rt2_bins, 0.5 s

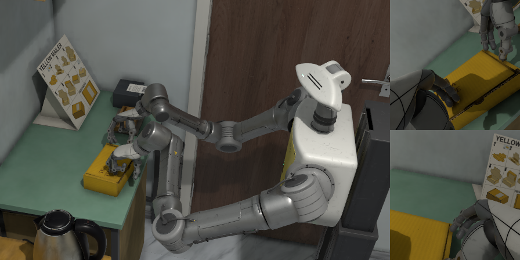R 717 -231 80, 5 34 -94, 95 -30 -6, 44, tips 14 21 134, 27 84 135, 7 79 135, -11 45 66. L 656 -72 78, 0 0 -100, -99 12 0, 56, tips 12 -13 135, 26 -87 135, 7 -84 135, -11 -44 71. Base. Camera 273 1370 1347, 9 -81 -58, -98 -16 8

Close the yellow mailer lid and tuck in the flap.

0 122 113 160 117 117 127 189 129 135 126 128 125 127 128 123 127 128 128 127 137 129 155 121 126 109 150 129 122 128 128 134 128 128 134 128 128 128 128 128 128 128
